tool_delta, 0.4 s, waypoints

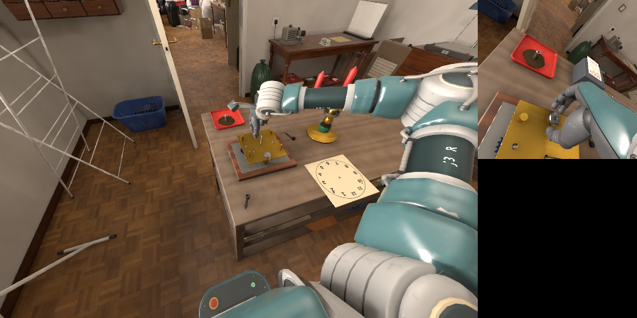R 63 422 496, 0 100 -1, -7 1 100, 32, tips 15 23 124, 24 71 125, 6 70 125, -10 40 66, -21 39 60. Base. Head -20 50. Camera 1356, 0 77 64, 100 0 0

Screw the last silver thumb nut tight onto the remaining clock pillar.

R500502500499500478501t500499500m500500500r500500499l501500499 B500500500
